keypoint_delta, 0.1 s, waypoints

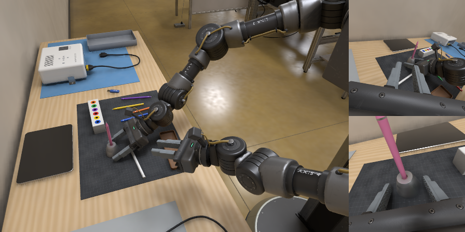R -215 657 599, -80 50 -33, -38 0 92, 72. L -45 520 480, -89 26 37, 38 0 93, 26. Camera 674, 0 64 77, 100 0 0

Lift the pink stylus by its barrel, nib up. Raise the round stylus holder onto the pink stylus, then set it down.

R523475511500500499500500499 L499499501500503499500502499
